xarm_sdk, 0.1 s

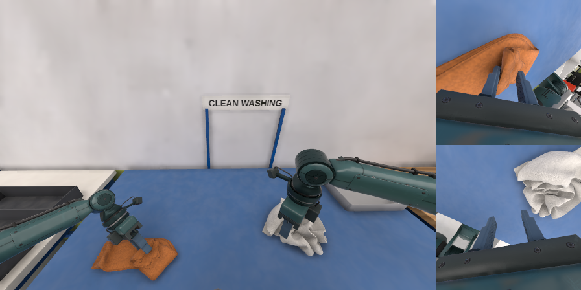R 359 -199 972, 0 0 -100, 71 -70 0, 46. L 363 242 836, -27 -56 -78, -33 -71 62, 30. Base. Head 0 30. Camera 120 0 1373, 87 0 -50, 0 -100 0
right.set_servo_cartesian([359.2, -198.8, 972.1, 180.0, 0.2, 45.5])
right.set_gripper_position(356)
left.set_servo_cartesian([362.7, 242.0, 836.2, 141.6, 0.5, -25.1])
left.set_gripper_position(234)
base.move(0.0, 0.0, 0.0)
head.move(0.0, 30.1)

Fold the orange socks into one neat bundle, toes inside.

left.set_servo_cartesian([361.7, 245.0, 841.2, 141.6, 0.5, -25.2])
base.move(0.1, 0.0, 0.0)
head.move(-0.1, 30.3)
